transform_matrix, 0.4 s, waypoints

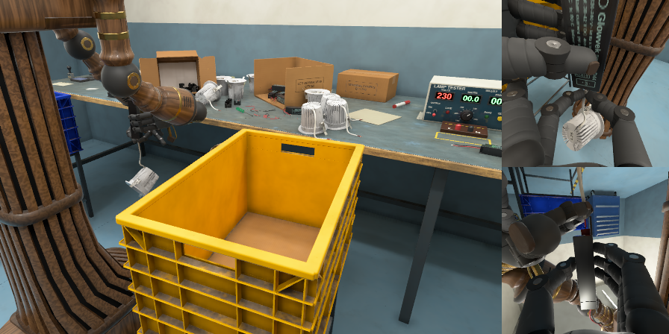R 305 17 808, -35 92 -19, -93 -36 1, 20, tips 0 -19 144, 23 18 146, 0 18 146, -23 18 146. L 304 25 736, -78 -52 -36, -55 84 -1, 0, tips 0 8 145, 23 -90 139, 0 -7 146, -23 -91 139. Camera -514 -956 1172, 78 47 -42, 51 -86 0
right matrix: 0.063 -0.933 -0.355 0.305 -0.181 -0.360 0.915 0.017 -0.982 0.007 -0.191 0.808; gripper: 0.020; thumb: 0.000 -0.019 0.144; index: 0.023 0.018 0.146; middle: 0.000 0.018 0.146; ring: -0.023 0.018 0.146
left matrix: -0.304 -0.550 -0.778 0.304 -0.190 0.835 -0.516 0.025 0.934 -0.009 -0.358 0.736; gripper: 0.000; thumb: 0.000 0.008 0.145; index: 0.023 -0.090 0.139; middle: 0.000 -0.007 0.146; ring: -0.023 -0.091 0.139

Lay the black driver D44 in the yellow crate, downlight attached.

right matrix: 0.062 -0.933 -0.354 0.304 -0.181 -0.360 0.915 0.017 -0.982 0.007 -0.191 0.808; gripper: 0.005; thumb: 0.000 0.010 0.129; index: 0.023 -0.001 0.138; middle: 0.000 0.000 0.140; ring: -0.023 0.003 0.140
left matrix: -0.303 -0.550 -0.778 0.304 -0.191 0.835 -0.516 0.025 0.934 -0.008 -0.358 0.736; thumb: 0.000 -0.022 0.125; index: 0.023 -0.084 0.143; middle: 0.000 0.036 0.112; ring: -0.023 -0.085 0.143
